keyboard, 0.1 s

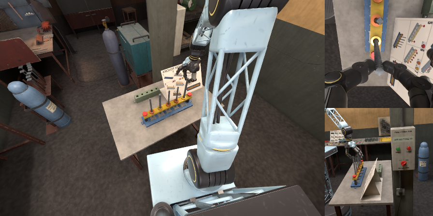R 188 606 690, -3 100 5, -48 -6 88, 10, tips 0 -18 175, 30 95 176, 0 15 177, -30 94 176. Camera 928, 0 82 58, 100 0 0

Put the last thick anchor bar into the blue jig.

> d1 f14 x10
